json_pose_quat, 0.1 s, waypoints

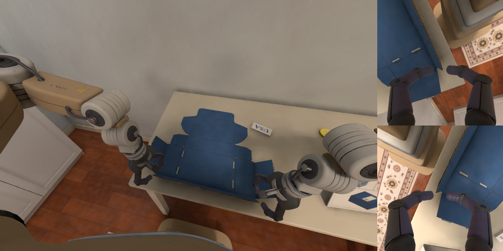R 292 -179 865, 0 19 -98, 92 40 8, 24, tips 0 -21 130, 0 20 131. L 295 188 865, 0 -19 -98, -91 41 -8, 23, tips 0 20 130, 0 -20 131. Base. Camera 119 17 1372, 65 15 -75, 22 -98 0
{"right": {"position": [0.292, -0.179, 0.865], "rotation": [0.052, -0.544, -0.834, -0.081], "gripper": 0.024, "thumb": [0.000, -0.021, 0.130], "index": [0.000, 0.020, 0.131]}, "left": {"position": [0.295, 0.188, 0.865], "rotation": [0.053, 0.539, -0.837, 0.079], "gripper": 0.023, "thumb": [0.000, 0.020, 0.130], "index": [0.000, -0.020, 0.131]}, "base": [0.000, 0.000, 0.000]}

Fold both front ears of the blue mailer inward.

{"right": {"position": [0.293, -0.176, 0.831], "rotation": [0.050, -0.540, -0.836, -0.081], "gripper": 0.013, "thumb": [0.000, -0.016, 0.130], "index": [0.000, 0.012, 0.131]}, "left": {"position": [0.302, 0.190, 0.830], "rotation": [0.054, 0.541, -0.836, 0.080], "gripper": 0.011, "thumb": [0.000, 0.014, 0.131], "index": [0.000, -0.012, 0.131]}, "base": [0.000, 0.001, 0.000]}
